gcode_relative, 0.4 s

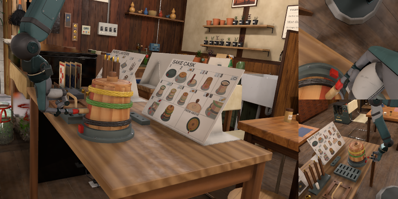R 341 187 90, 84 29 -45, -50 10 -86, 0, tips 21 44 80, 17 49 125, 6 44 74. Base. Camera 360 -691 323, 26 94 -20, 96 -25 9

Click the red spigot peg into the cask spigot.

G91 G1 X1.3 Y1.2 Z-0.3
M100 (index) 0.0 -1.0 -0.2
